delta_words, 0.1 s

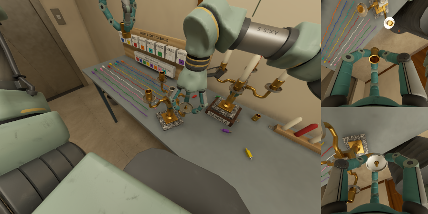R 95 288 276, 0 100 -1, -26 -1 -97, 48, tips 0 -27 146, 31 18 146, -28 17 146. L -108 69 399, -1 100 0, 50 1 -86, 21, tips 0 19 146, 16 -9 146, -16 -9 146. Base. Camera 498, 0 73 68, 100 0 0

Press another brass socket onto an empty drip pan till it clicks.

R down 1 close 15t500504499i491496498m508497498 L right 3 down 2 away 1 close 15t500492497i490506495m511505495 B500500500
